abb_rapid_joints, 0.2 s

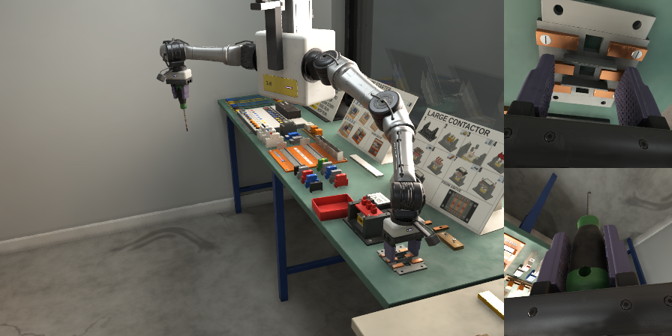R joints 97 56 -85 124 99 -97 -141, 419 -241 316, 0 0 -100, 48 -87 0, 31. L joints 59 73 -94 38 112 -63 27, 369 794 28, 0 0 -100, 92 -39 0, 61. Torso joints 395. Base. Camera 1296 1376 763, -55 -73 -40, -78 62 -7
T_ROB_R: MoveAbsJ [97.4,56.4,-85.1,124.1,99.4,-96.8,-140.6], vmax, fine, tool0;
T_ROB_R: g_MoveTo 31.4;
T_ROB_L: MoveAbsJ [59.5,72.6,-94.2,37.7,112.4,-62.8,27.0], vmax, fine, tool0;
T_ROB_L: g_MoveTo 61.4;
Set_torso [394.5];
Set_base [0.0,0.0,0.0];

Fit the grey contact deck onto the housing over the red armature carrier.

T_ROB_R: g_MoveTo 0.0;
T_ROB_L: MoveAbsJ [58.9,72.2,-94.1,37.1,112.7,-62.5,26.7], vmax, fine, tool0;
